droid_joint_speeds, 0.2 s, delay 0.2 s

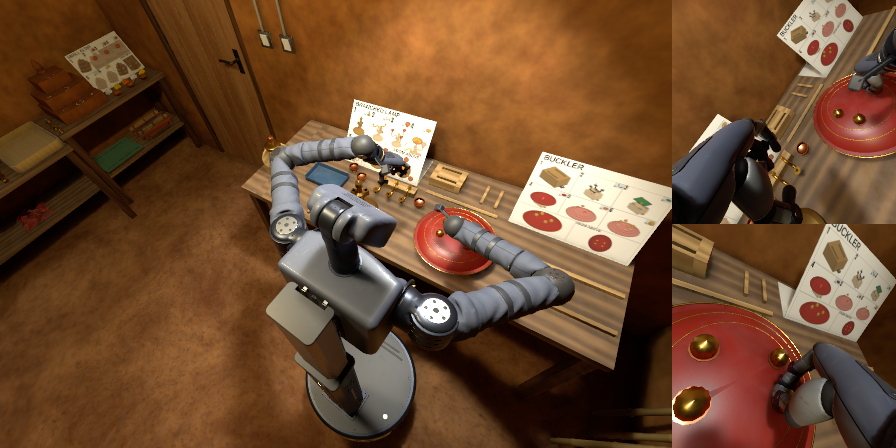R joints 81 40 -101 113 40 -86 107, 537 -161 99, 1 2 -100, 90 -44 1, 0, tips 21 46 119, 21 51 125, 6 66 128, -10 43 56, -22 41 51. L joints 90 50 -70 121 74 -80 44, 493 132 310, 0 0 -100, -89 45 0, 29, tips 16 -17 107, 17 -77 108, 6 -44 74, -10 -40 66, -21 -39 60. Torso joints 667. Base. Camera -213 -275 1165, 41 44 -80, 60 -79 -12

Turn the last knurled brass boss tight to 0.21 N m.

[0.00, 0.00, 0.00, -0.01, 0.00, 0.00, 0.00, 1.00, 0.000, 0.011, -0.007, -0.001, -0.014, 0.001, 0.002, -0.011, -0.002, 0.000, 0.000, 0.000, 0.000, 0.000, 0.000, 0.00, 0.00, 0.00, 0.00, 0.00, 0.00, 0.00, 0.70, 0.000, 0.000, 0.000, 0.000, 0.000, 0.000, 0.000, 0.000, 0.000, 0.000, 0.000, 0.000, 0.000, 0.000, 0.000, 0.000, 0.000, 0.000, 0.00]
